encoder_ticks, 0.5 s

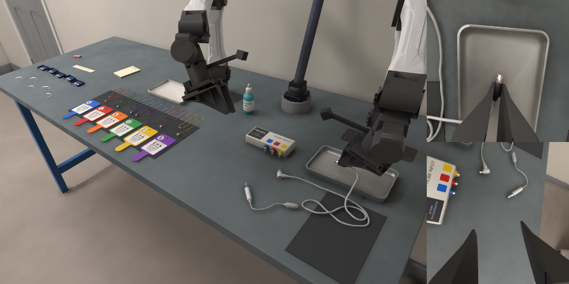R joints 28 2 108 40 66 96, 353 -21 961, 21 57 -79, 82 33 46, 60. L joints -13 -8 134 62 77 69, 244 262 845, -8 -24 -97, -99 14 4, 11. Camera 913 436 1387, -59 -55 -59, -64 76 -7
2367,2070,3273,2507,2802,3140,60,1902,1956,3571,2751,2926,2831,11

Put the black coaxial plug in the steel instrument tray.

2367,2070,3273,2507,2801,3140,60,1895,1981,3615,2685,2921,2820,51
